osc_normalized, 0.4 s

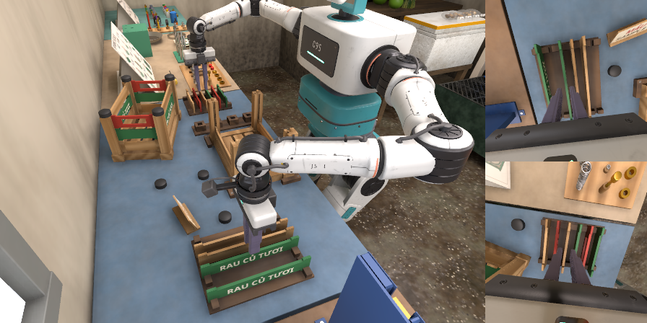R 423 -454 90, 0 0 -100, -100 -2 0, 20. L 489 395 89, 0 0 -100, 2 -100 0, 20. Base. Camera 632 772 667, -24 -73 -64, -95 31 -1

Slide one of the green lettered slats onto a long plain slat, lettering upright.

[0.000, 0.000, 0.000, 0.000, 0.000, 0.000, 0.68, -0.008, -0.003, -0.102, 0.000, 0.000, 0.000, 0.69, 0.000, 0.000, 0.000]
